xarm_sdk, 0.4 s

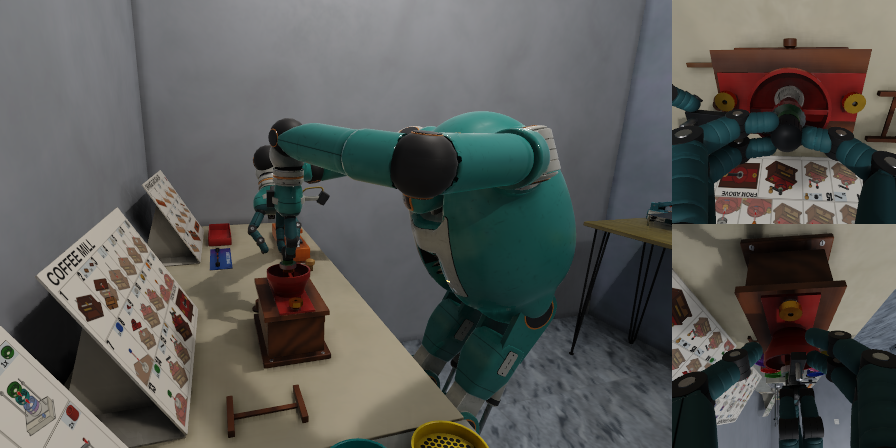R 516 2 176, 1 61 -79, -100 0 0, 38, tips 0 -28 145, 12 27 146, -12 27 147. L 507 100 188, 1 -5 -100, 5 100 -5, 16, tips 0 21 130, 12 -12 131, -12 -13 131. Base. Camera 632 866 442, -28 -93 -24, -96 28 2
right.set_servo_cartesian([515.7, 1.7, 175.9, -179.7, 37.9, -89.9])
right.set_gripper_position(256)
right.move_thumb(0.0, -28.1, 145.4)
right.move_index(11.5, 26.6, 146.4)
right.move_middle(-11.5, 27.4, 146.5)
left.set_servo_cartesian([506.5, 99.8, 188.0, -177.0, 0.6, 177.1])
left.set_gripper_position(110)
left.move_thumb(0.0, 20.8, 129.5)
left.move_index(11.5, -12.2, 131.1)
left.move_middle(-11.5, -12.9, 131.0)
base.move(0.0, 0.0, 0.0)

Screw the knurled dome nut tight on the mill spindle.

right.set_servo_cartesian([515.8, 1.7, 175.9, -179.7, 37.9, -89.9])
right.move_thumb(0.0, -27.6, 145.3)
right.move_index(11.5, 26.5, 146.3)
right.move_middle(-11.5, 27.1, 146.4)
left.set_servo_cartesian([506.4, 101.1, 187.2, -177.4, -0.2, 127.7])
left.set_gripper_position(8)
left.move_thumb(0.0, 0.8, 117.8)
left.move_index(11.5, 3.8, 120.3)
left.move_middle(-11.5, 5.2, 120.3)
base.move(-0.1, 0.1, 0.0)
